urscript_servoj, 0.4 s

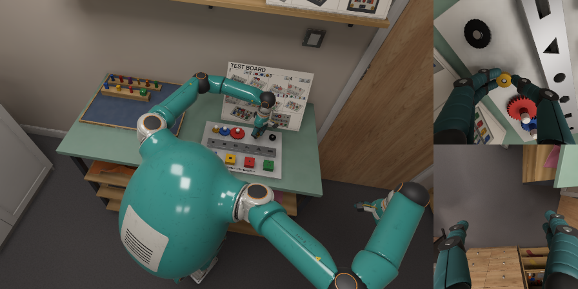R joints 104 141 -69 109 115 -99 -30, 272 -556 1013, 0 0 -100, 89 46 0, 126, tips 0 -75 146, 12 74 147, -12 74 147. L joints 115 35 -75 85 -89 89 -106, 517 -23 843, 0 0 -100, -100 3 0, 17, tips 0 17 145, 12 -15 146, -12 -19 146. Torso joints 372. Base. Camera -279 -306 1824, 50 33 -80, 60 -80 5
servoj([1.8213, 2.4539, -1.2120, 1.8997, 2.0131, -1.7217, -0.5220]) # right
rq_move(0) # right
set_thumb([0.000, -0.075, 0.146]) # right
set_index([0.012, 0.074, 0.147]) # right
set_middle([-0.012, 0.074, 0.147]) # right
servoj([2.0117, 0.6023, -1.3144, 1.4800, -1.5484, 1.5563, -1.8545]) # left
rq_move(221) # left
set_thumb([0.000, 0.017, 0.145]) # left
set_index([0.012, -0.015, 0.146]) # left
set_middle([-0.012, -0.019, 0.146]) # left
set_torso([0.372])
set_base([0.000, 0.000, 0.0000])

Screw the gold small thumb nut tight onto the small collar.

servoj([2.0005, 0.6099, -1.3018, 1.4856, -1.5559, 1.5648, -2.7259]) # left
rq_move(251) # left
set_thumb([0.000, -0.007, 0.133]) # left
set_index([0.012, 0.001, 0.139]) # left
set_middle([-0.012, 0.000, 0.139]) # left
set_base([0.000, 0.000, 0.0002])
